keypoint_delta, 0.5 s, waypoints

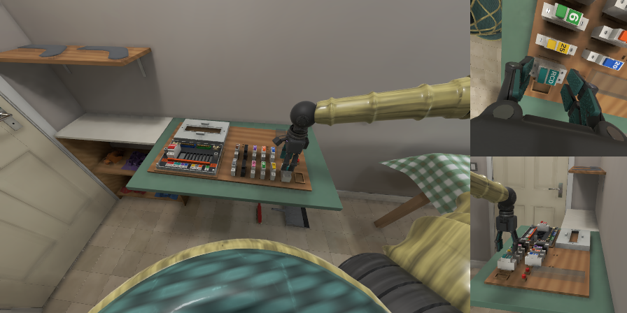R 225 506 458, 0 100 0, 14 0 99, 60. Base. Head -12 46. Camera 627, 0 72 70, 100 0 0

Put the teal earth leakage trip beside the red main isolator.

R517501497503500499503501499 B500500500
